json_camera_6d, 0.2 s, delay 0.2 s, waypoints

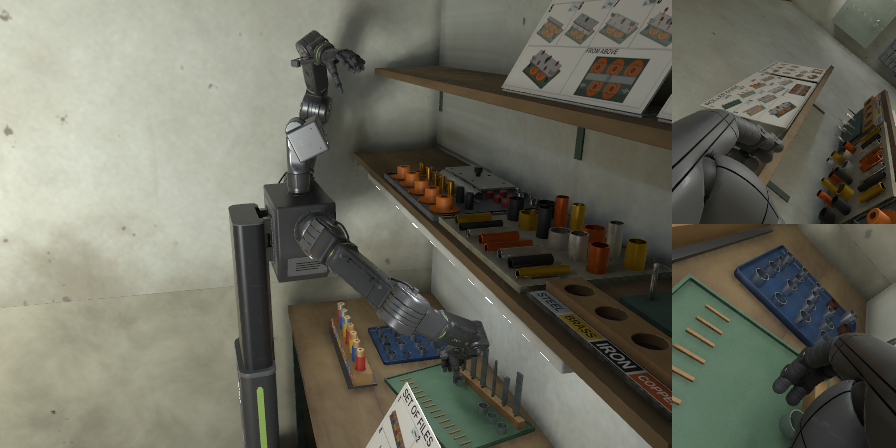R 329 428 1610, 3 94 34, -20 -33 92, 45, tips 13 10 104, 20 68 105, 5 68 105, -8 34 55, -18 33 50. L 30 -379 1490, 43 89 -16, -36 34 87, 81, tips 13 10 103, 18 -89 104, 3 -90 105, -11 -90 102, -24 -88 86. Base. Camera 1816, -2 -95 -32
{"right": {"position": [0.329, 0.428, 1.610], "rotation": [-0.978, 0.094, -0.184, -0.205, -0.327, 0.923], "gripper": 0.045, "thumb": [0.013, 0.010, 0.104], "index": [0.020, 0.068, 0.105], "middle": [0.005, 0.068, 0.105], "ring": [-0.008, 0.034, 0.055], "little": [-0.018, 0.033, 0.050]}, "left": {"position": [0.030, -0.379, 1.490], "rotation": [-0.825, 0.318, -0.467, -0.361, 0.338, 0.869], "gripper": 0.081, "thumb": [0.013, 0.010, 0.103], "index": [0.018, -0.089, 0.104], "middle": [0.003, -0.090, 0.105], "ring": [-0.011, -0.090, 0.102], "little": [-0.024, -0.088, 0.086]}, "base": [0.000, 0.000, 0.000]}

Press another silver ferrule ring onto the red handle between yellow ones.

{"right": {"position": [0.381, 0.452, 1.573], "rotation": [-0.994, 0.108, 0.012, -0.023, -0.321, 0.947], "gripper": 0.046, "thumb": [0.014, 0.010, 0.104], "index": [0.020, 0.067, 0.106], "middle": [0.005, 0.068, 0.105], "ring": [-0.008, 0.034, 0.054], "little": [-0.017, 0.033, 0.050]}, "left": {"position": [0.030, -0.379, 1.491], "rotation": [-0.825, 0.318, -0.466, -0.363, 0.333, 0.870], "gripper": 0.081, "thumb": [0.013, 0.010, 0.103], "index": [0.018, -0.089, 0.104], "middle": [0.003, -0.090, 0.105], "ring": [-0.011, -0.090, 0.102], "little": [-0.024, -0.088, 0.086]}, "base": [0.000, 0.000, 0.000]}
